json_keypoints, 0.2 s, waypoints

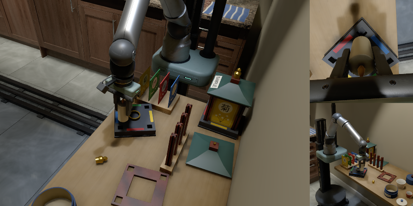R 585 3 115, 0 0 -100, -12 -99 0, 37. Camera 1120 321 686, -71 -27 -65, -41 91 8
{"arm": {"points": [584.5, 3.0, 234.6, 588.5, 31.4, 114.6, 581.7, -25.2, 114.5]}}

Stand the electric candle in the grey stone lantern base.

{"arm": {"points": [542.5, 13.0, 231.2, 545.5, 39.0, 111.2, 539.4, -12.6, 111.2]}}
